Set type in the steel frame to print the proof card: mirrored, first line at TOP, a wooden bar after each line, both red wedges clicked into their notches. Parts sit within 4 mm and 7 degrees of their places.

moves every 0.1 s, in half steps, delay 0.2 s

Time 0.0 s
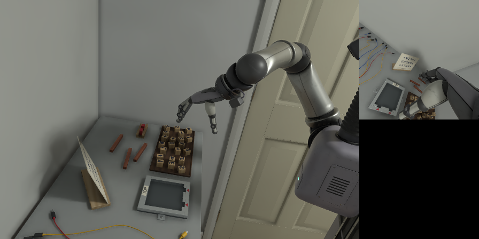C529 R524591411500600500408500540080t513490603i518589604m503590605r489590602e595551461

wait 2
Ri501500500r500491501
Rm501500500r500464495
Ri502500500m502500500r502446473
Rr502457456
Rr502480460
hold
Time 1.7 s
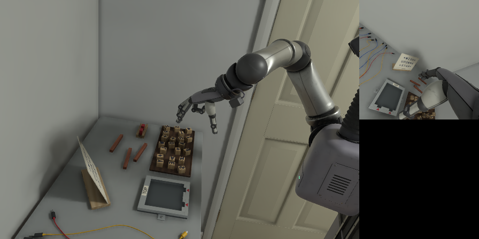C529 R524591411500600500408500540080t513489603i520589604m505590605r491534556e594549461

Re493462505
Re491460504
Re491458504
Re489458503
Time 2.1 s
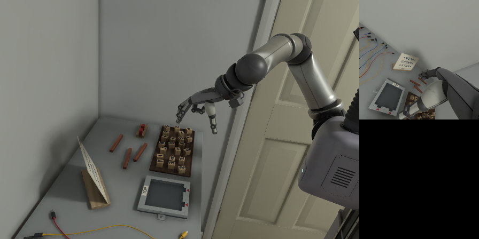C529 R524591411500600500408500540080t513489603i520589604m505590605r491534556e593543462

Re487458502
Re488458500
R501498498e488462500
Re491466499
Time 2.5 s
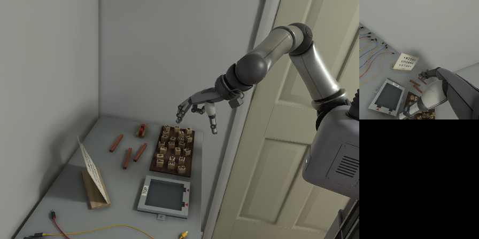C529 R524591411500600500408500540080t513489603i520589604m505590605r491534556e592536462

Re491472499
Re494478499
R501498498
Re497490501
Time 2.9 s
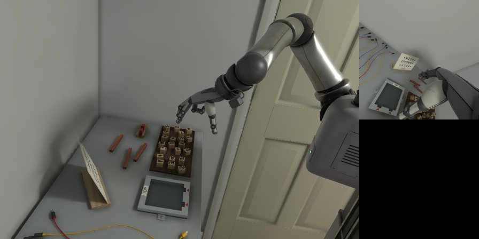C529 R524591411500600500408500540080t513489603i520589604m505590605r491534556e590530462

hold
hold
hold
hold
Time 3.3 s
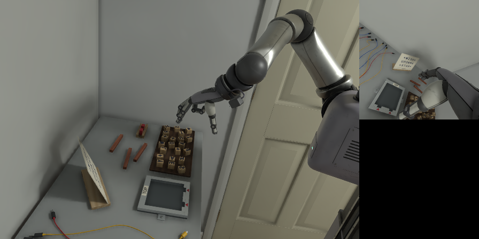C529 R524591411500600500408500540080t513489603i520589604m505590605r491534556e589528462

R502498501
B500500501
R501498503500502500500 B500500503
R501498505 B500499504
R500498507 B501499505
R503498511500504500500 B501499507
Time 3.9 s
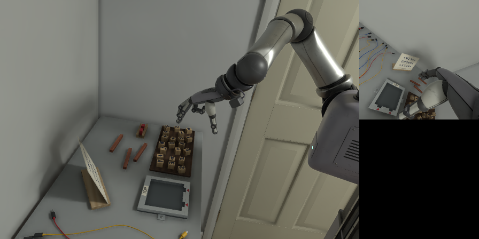C529 R525591411500600500408500540080t513489603i520589604m505590605r491534556e589528462

R502498513 B501499508
R502498513500504500500 B501499509
R503498515500506500500 B501499510
R503500518500506500500 B501499512
